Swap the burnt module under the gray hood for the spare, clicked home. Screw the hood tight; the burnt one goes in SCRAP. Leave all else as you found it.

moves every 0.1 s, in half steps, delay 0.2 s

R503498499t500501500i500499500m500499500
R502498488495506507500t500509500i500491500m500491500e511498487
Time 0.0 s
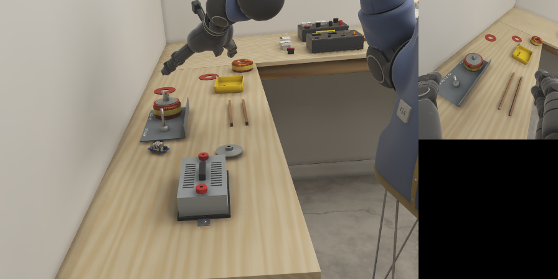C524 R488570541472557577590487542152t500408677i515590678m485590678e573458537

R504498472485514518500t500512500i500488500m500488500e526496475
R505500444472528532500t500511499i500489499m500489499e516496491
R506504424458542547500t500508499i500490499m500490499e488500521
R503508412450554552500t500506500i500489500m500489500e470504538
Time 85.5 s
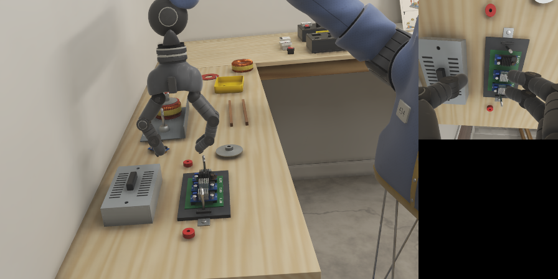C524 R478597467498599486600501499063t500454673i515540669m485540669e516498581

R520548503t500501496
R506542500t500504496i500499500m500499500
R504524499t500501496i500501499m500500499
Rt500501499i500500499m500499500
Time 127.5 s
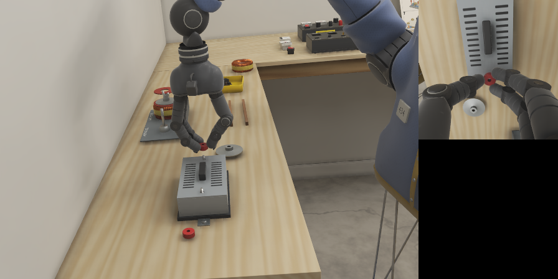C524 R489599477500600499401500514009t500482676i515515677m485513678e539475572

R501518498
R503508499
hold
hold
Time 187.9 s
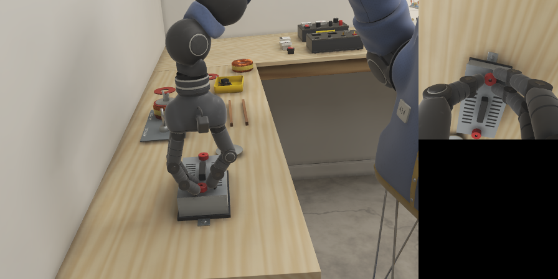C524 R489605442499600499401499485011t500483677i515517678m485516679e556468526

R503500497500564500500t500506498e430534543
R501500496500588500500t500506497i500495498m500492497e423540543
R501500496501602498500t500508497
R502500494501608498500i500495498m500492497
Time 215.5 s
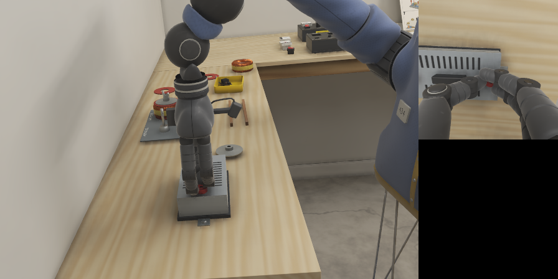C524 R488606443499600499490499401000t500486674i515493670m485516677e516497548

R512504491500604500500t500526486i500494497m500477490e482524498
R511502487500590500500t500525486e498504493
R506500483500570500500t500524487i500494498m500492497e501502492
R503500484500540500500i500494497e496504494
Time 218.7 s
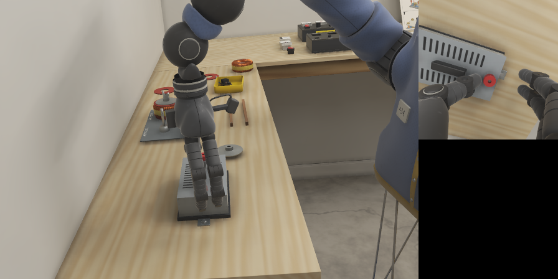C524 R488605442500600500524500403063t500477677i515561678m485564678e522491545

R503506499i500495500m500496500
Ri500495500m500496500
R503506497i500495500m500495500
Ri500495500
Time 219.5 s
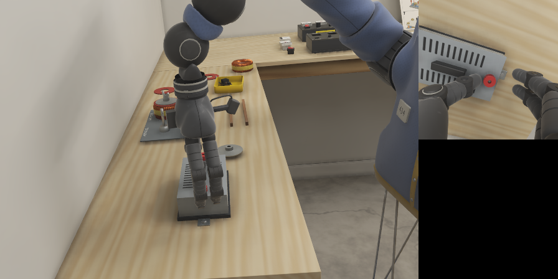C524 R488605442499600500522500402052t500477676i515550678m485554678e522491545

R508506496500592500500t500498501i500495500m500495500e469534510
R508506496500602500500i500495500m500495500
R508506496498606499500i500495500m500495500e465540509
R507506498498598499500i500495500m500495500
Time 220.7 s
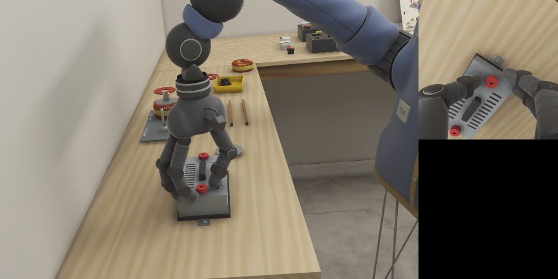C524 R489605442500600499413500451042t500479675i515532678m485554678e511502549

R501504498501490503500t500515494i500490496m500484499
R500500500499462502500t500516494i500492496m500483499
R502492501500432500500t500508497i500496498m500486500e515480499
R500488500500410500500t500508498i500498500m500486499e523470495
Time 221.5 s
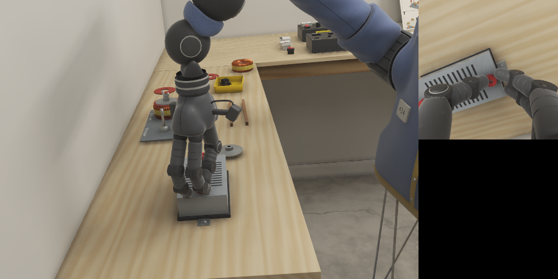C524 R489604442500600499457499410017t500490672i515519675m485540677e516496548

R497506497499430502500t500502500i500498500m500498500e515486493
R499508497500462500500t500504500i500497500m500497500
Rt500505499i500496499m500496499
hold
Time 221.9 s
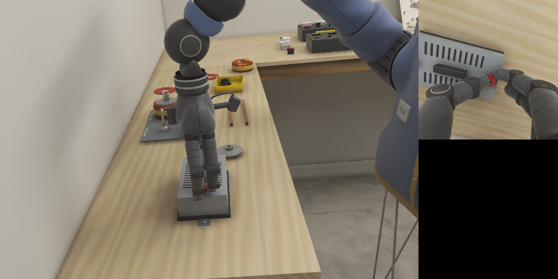C524 R489604443499600500522500402016t500490673i515519676m485540678e521491546

Rt500505499i500497499m500497499
Rt500506499m500497500
R502512494t500508498i500496499m500496500
R502516494t500509497i500496499m500496499
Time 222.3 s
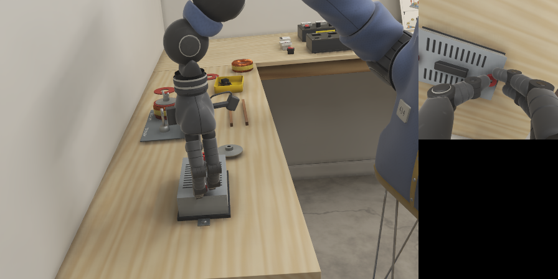C524 R488604443500600500524500403011t500492673i515515675m485536677e522490545

Rt500510497i500495499m500496499
Ri500496499m500496499
Rt500510497i500496499m500496500
R503516491t500509497i500496499m500496500
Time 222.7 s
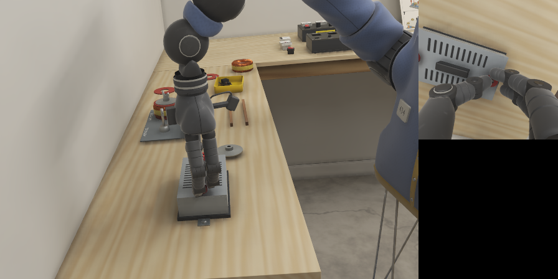C524 R488604443500600500524500403003t500496672i515511674m485531676e522490546

R503516491498522499500t500510496i500496499m500497500
R506516489498550499500t500511496i500496499m500497500e475526506
R506518489498576499500t500511495m500498499e470532508
R508518490500594500500t500512495i500495498m500498499e463540510
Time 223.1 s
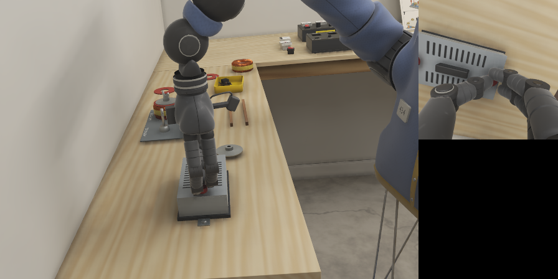C524 R488604443499600500518500402000t500496672i515509674m485528676e521491546

R506518489500604500500m500498499e458546511
R506518489498604499500t500513495i500494498m500498500e461546509
R504518489498598499500t500513494m500498500e465542509
R501518490500586500500t500513493i500493497
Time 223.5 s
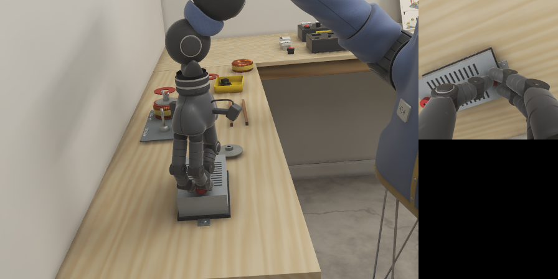C524 R489604443500600500449500414000t500497672i515509674m485525675e517496547

R499518491499560502500t500513493m500498499
R498516493499530502500t500514493i500492496m500498499
Rt500514493m500497499
Rt500514492i500491496
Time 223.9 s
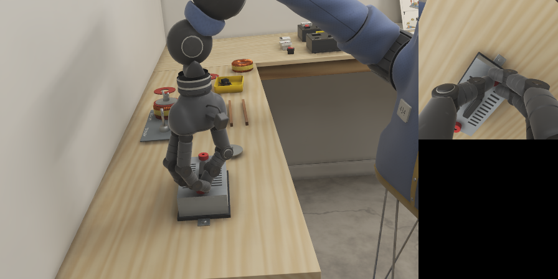C524 R490604442500600500413500450000t500499671i515509674m485523674e512501548

Rt500515492m500498500
R496514494
R496508494t500505497i500497499m500499501
R496498494499500502500t500489503i500506502m500500503
R498482495497492503500t500474505i500520504m500509504
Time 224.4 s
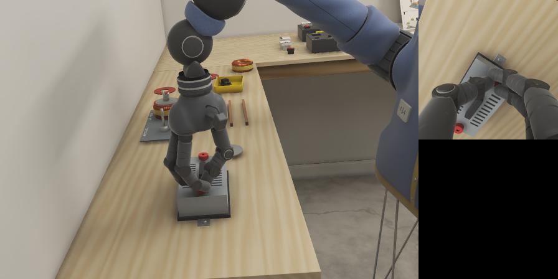C524 R490604442500600500412500452000t500499671i515509674m485521674e512502548

R505462498492480506500t500479505i500512504m500500503
R525432502487462512500t500476503i500515502m500507501e526462552
R545416503483450517500t500480501i500516501m500513500e538450568
R578422500483442519500t500477500i500523500m500522500e539454571
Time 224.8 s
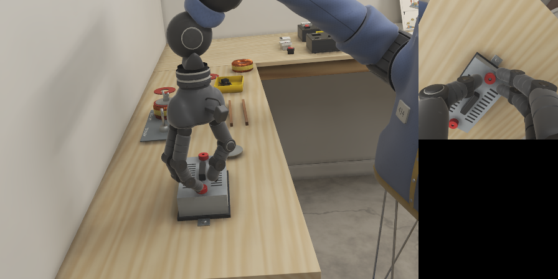C524 R489601441499600497416497446022t500479676i515522678m485526678e513500550

R598438498484440522500t500476500i500526500m500526500e534464571
R609448498488442523500i500519500e535468563
R613450497489442526500e537468558
R616450496491442526500e541466553
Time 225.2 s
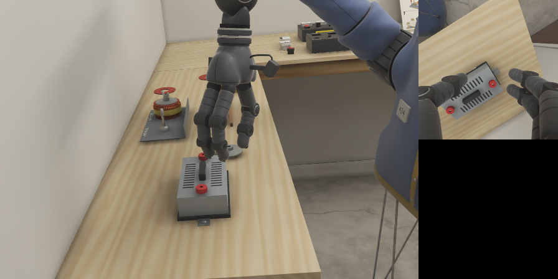C524 R506584442486597481450477416077t500449677i515548679m485548679e522490565

R611450499491446526500e541468546
R606452499492448529500e543468541
R596458498495454528500e541472534
R573468496497464520500e533480522
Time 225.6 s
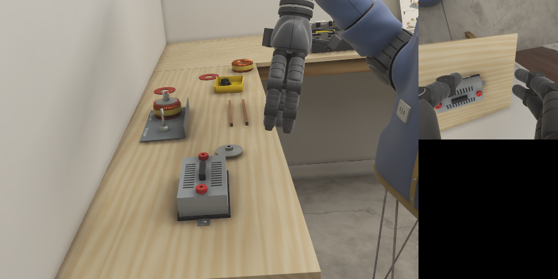C524 R529574442477592467493465407089t500443677i515555679m485555678e531481575

R547480498498478512500
R522490497498490506500
hold
hold
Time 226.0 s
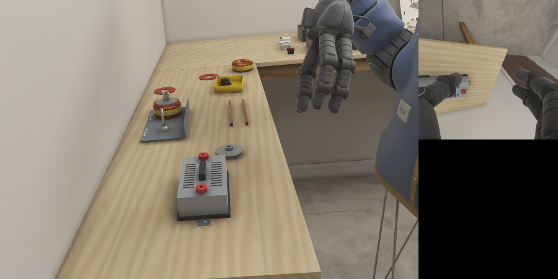C524 R543569442472587459520464409089t500443677i515555679m485555678e539476580

hold
R490502499509486503500t500504500i500496500m500495500
R473508497516468508500t500511500i500489500m500488500e497502497
R457518496523450514500t500511500i500489500m500488500e505496493
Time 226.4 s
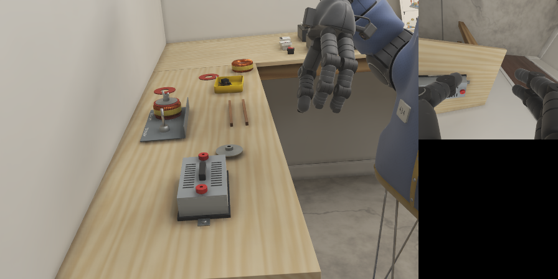C524 R542569442472587459521464409089t500444677i515555679m485555678e539476580

R446522498528438516500t500511500i500488500m500488500e503496486
R439524498532430518500t500512500i500488500m500488500e495502479
R437524497530428517500t500512500i500487500m500488500e490504473
R437524497529426514500t500513500i500487500m500488500e494500468
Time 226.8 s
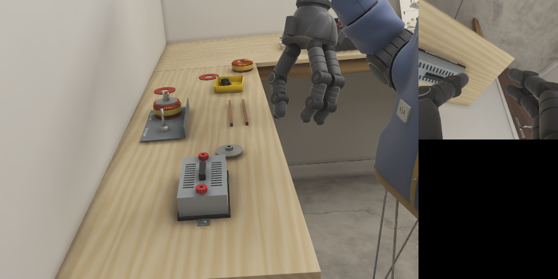C524 R533573441478591466557484420063t500456677i515542679m485541678e540475578

R437522497527426514500t500513500i500487500m500488500
R440524496528424512500t500504499i500497499m500497499
R440524496526424511500t500503500i500497500m500498500e501496454
R440524496523424508500t500503499i500497499m500498499e506492451
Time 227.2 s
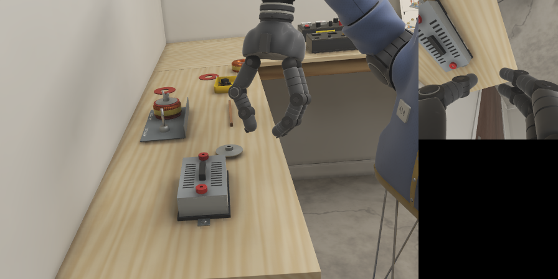C524 R519578441484596476592505460032t500472677i515527679m485527678e538475572

R437524497523422506500t500508498i500494499m500494499e508492446
R436524496522420504500t500501500i500499500m500499500e507494437
R434526496520416503500t500503499i500497499m500498500e509496431
R436528496519414500500t500498501i500501501m500500501e511498426
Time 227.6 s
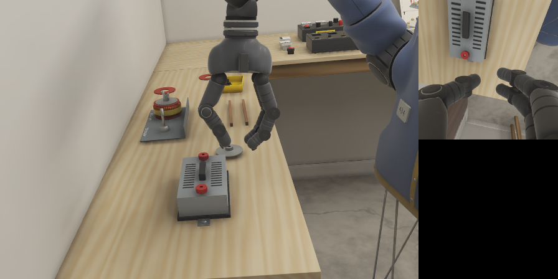C524 R506584441491599486598511516024t500477676i515523678m485524677e540474561

R439532498518412498500e513500420
R448540497513410498500
R461548497511410500500
R479554499506418500500
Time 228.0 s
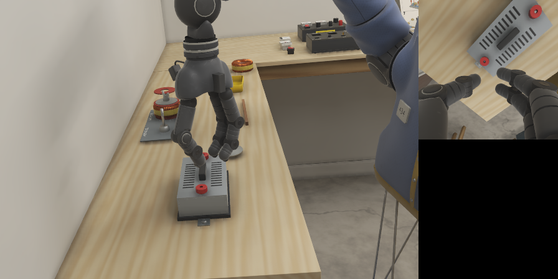C524 R494589441498600495575505566025t500476676i515524678m485524678e542473546

R496552499502432501500t500504500i500495500m500496500e486512478
R504542501499458502500t500505500i500494500m500495500
R502530501499482502500t500505500i500494499m500495500
R503516499499494502500t500505500i500494499m500495500
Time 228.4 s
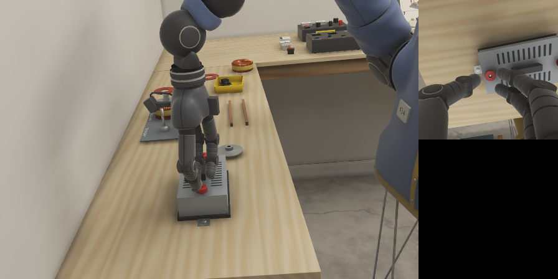C524 R488602441500600500522500598022t500477677i515522679m485522678e542475536

Rt500505500i500494500m500495500
Rt500505500i500495500m500495500
Rt500501500i500499500m500499500
Rt500504498i500497498m500497498
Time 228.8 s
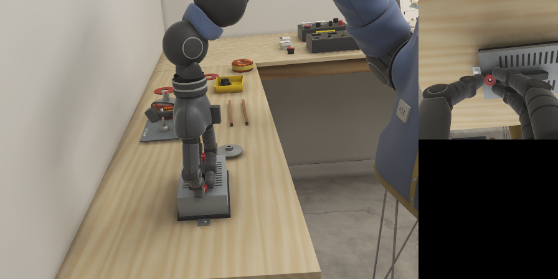C524 R488605441499600499517501599011t500482677i515516678m485517679e541476535

R501498498500518500500t500507496i500495497m500494497
R501498498500548500500t500510496i500493497m500492497
R500498500500576500500
R500500500500596500500t500507497m500495498e460530518
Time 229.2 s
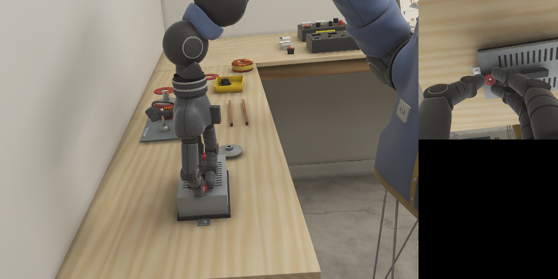C524 R488605441499600499526501596008t500484676i515514678m485515678e540476536

R500500500500608500500t500503499i500498499m500498499
R502500501500610500500
R502500501501610498500t500503499i500499500e457534514
R502500501501608498500
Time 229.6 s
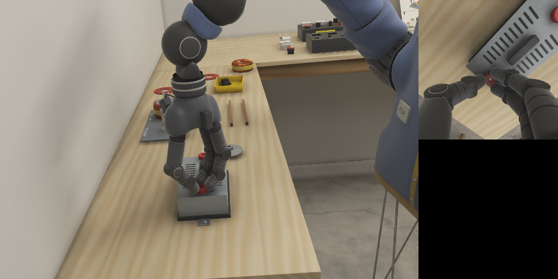C524 R487605441499600499582501557007t500485676i515513677m485515678e533481540

R504500499502606501500
R504500499502604501500e463536510
R504502499501606498500m500495499
R504502499501606498500e464536511
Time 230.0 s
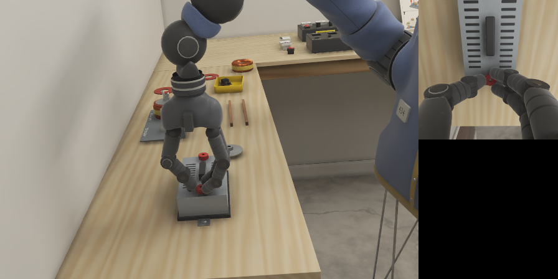C524 R487604442499600499598501482007t500485676i515512677m485516678e524488544

R504502499500606500500
R505504498502606501500e468536506
R505504498500606500500
R505504498500604500500e471536505
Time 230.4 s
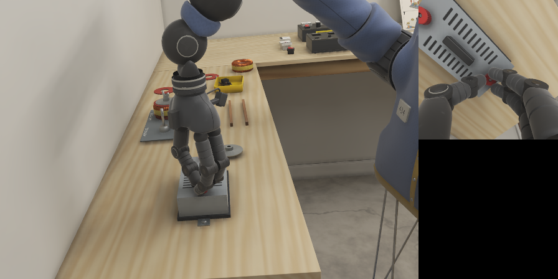C524 R487604442499600499566500425004t500485676i515509676m485515678e518495547

R504504499501604498500
R505504498501602498500e475534500
R503504497502600501500
R503504497502592501500e498504495
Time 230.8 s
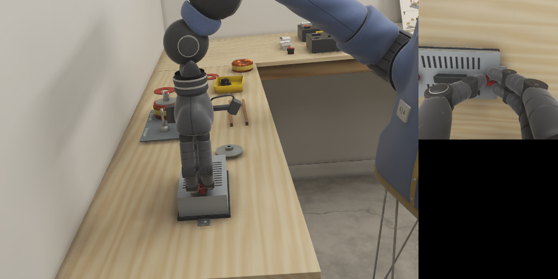C524 R488604442500600499488499401004t500486675i515508675m485516678e512501549

R503504497500578500500e522472493
R503504499500552500500e524470493
hold
R500504500500504500500i500504502
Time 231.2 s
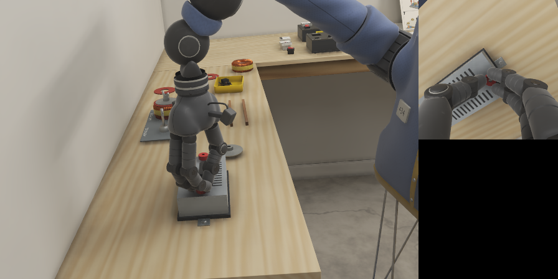C524 R489604442500600499436499423003t500486675i515507675m485516678e512501549

hold
Ri500504502m500496499
Rt500501500i500501501m500498500
Rt500499500i500501500m500501500
Rt500498500i500502500m500502500
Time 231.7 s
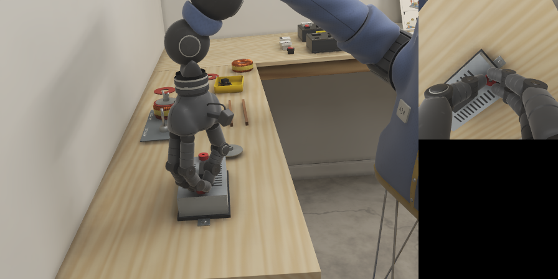C524 R489604442500600499429499429003t500486675i515507675m485517678e514499549

Rt500497500i500504500m500503500
Rt500495500i500506501m500504500
Rt500492501i500513503m500506500
Ri500517505
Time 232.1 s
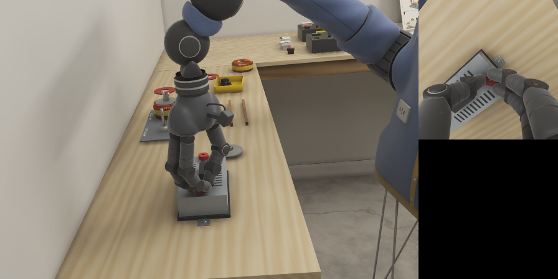C524 R489604442500600499429499430007t500484675i515507674m485519678e513500549

Ri500519506m500502500
Ri500510503
Ri500501500
R503494497500482500500i500497499
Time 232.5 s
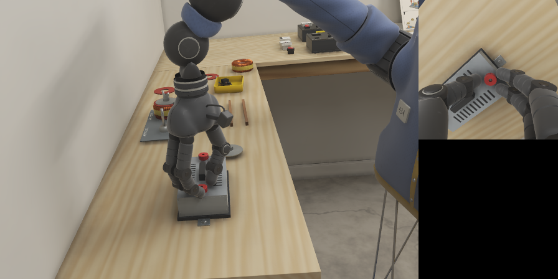C524 R488605442500600499429499429025t500477676i515524679m485524678e513500549

R503490499500460500500
R500492500500438500500m500499500e518480491
R500496500500424500500e523474489
R501500498499416502500
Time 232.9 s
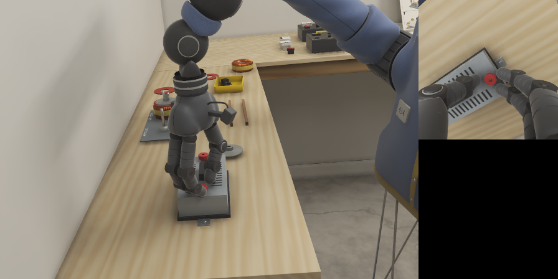C524 R488604442500600499444499417024t500477676i515523678m485523678e514498549

R501502498499416502500t500502500i500498500m500497499
R498504499500424500500t500504500i500495500m500494500
R500504500500440500500t500504500e515486488
R501500498500462500500t500504500i500495500m500495500
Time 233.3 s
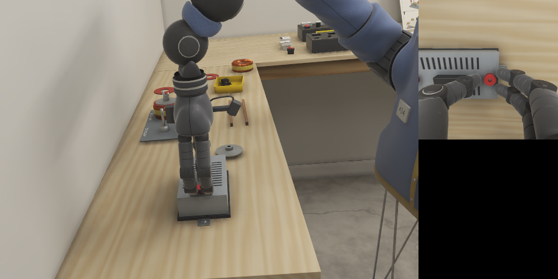C524 R488604442500600499500499400022t500477676i515522678m485521678e519493547

R503496499499484502500t500504500i500495500m500495500
Rt500504500i500495500m500500499
Rt500499500i500495500
R503500499t500503499i500497499m500495499
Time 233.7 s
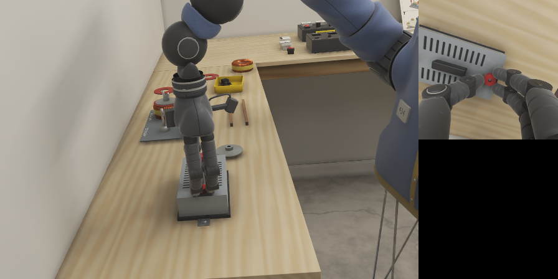C524 R488605442500600499524499403012t500482676i515516678m485517679e522491546

R503502499t500512495i500491496m500488496
R503506499t500520491i500485493m500482494
R503506499t500528485i500478489m500476489
Rt500530483i500476488m500475488
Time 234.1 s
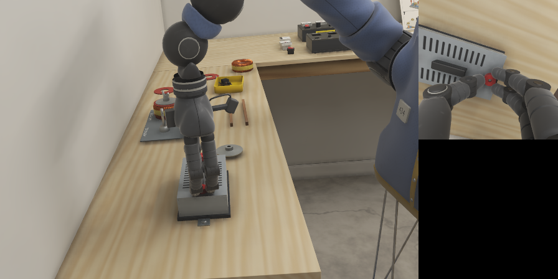C524 R488605442500600499523499403008t500484676i515515678m485515678e522491546

Ri500477489
R503506499503502499500
R503506499503524499500t500526486i500479490m500477489
R505506498500552500500t500523489i500482492m500480491
R507506498500578500500t500522489m500481492e471530509
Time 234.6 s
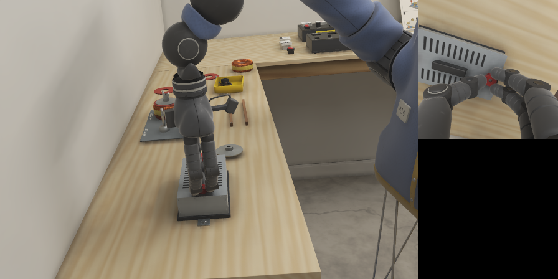C524 R488605442500600500521500402005t500486674i515513677m485514677e521491546

R507506498500596500500m500484493
R508506496500604500500e468538506
R508506496500606500500
R506508496501598498500t500520490i500486494m500482492e470536502
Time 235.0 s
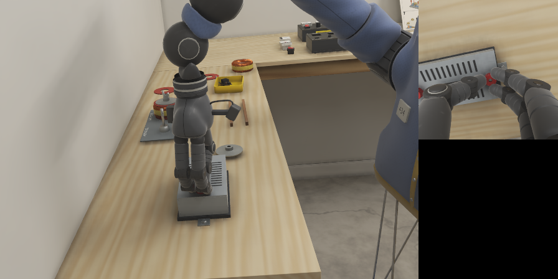C524 R488605442499600499464499407004t500486674i515512677m485513677e517495547

R503512497501586498500t500511496i500490496m500482493e473532499
R503512499501558498500
R503512499500528500500t500512495i500490495m500480492
hold
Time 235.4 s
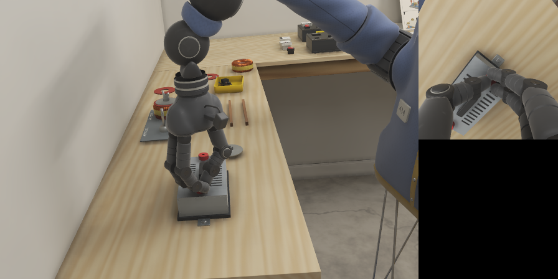C524 R489604442500600499416499446000t500493671i515507675m485515678e512501548

Rt500513494i500490495
Rt500514493m500479491
R503510499t500510495i500493496m500483493
R503502499t500502500i500499499m500490496
R502488501499496502500t500485505i500515503m500506500
R502472501496488505500t500478505i500519503m500512500
R515444501490472509500t500481504i500519503m500511501
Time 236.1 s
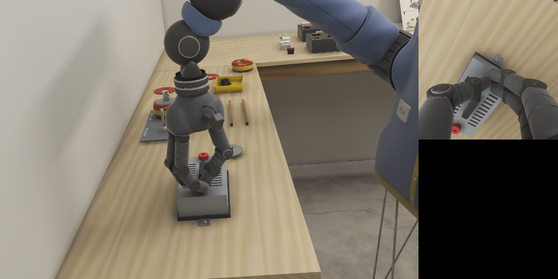C524 R489604442500600499412499452000t500493671i515506675m485514678e512502549

R534422501486456514500t500484501i500518501m500515501e531458556
R564420499483444517500t500482500i500519500m500518500e538452566
R590432498485442520500t500477500i500523500m500524500e537458570
R605444497486442523500t500477500i500523500m500524500e534466565
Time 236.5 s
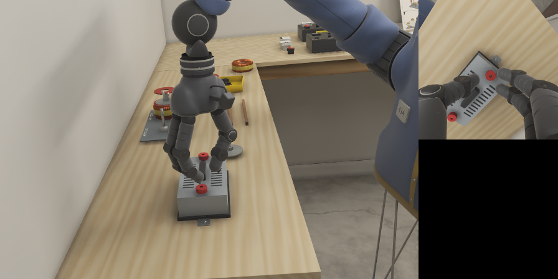C524 R491594442495600492424491436032t500472676i515527678m485526678e516496556

R609450496488442523500e536468559
R611450497489442526500
R613448497490444528500
R611450499492446529500e545466541
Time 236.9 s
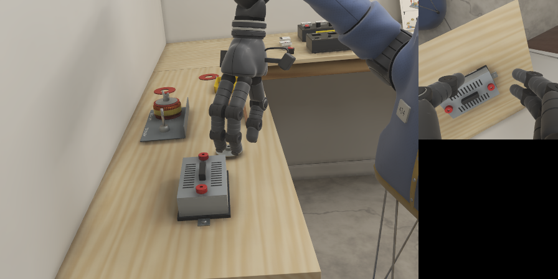C524 R511582442484596478460473412084t500446676i515552678m485553678e525487569

R603454498495450528500e547466536
R585464498496460524500e538474526
R561474496498472516500e524484517
R533484497499484508500e512494513
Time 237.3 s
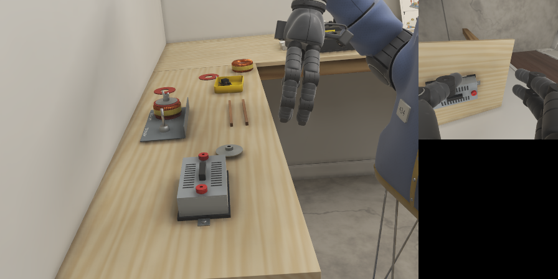C524 R531573442475591466499464407089t500444676i515555678m485555678e535478578

R513494498
R504498499500498500500
hold
R503498497
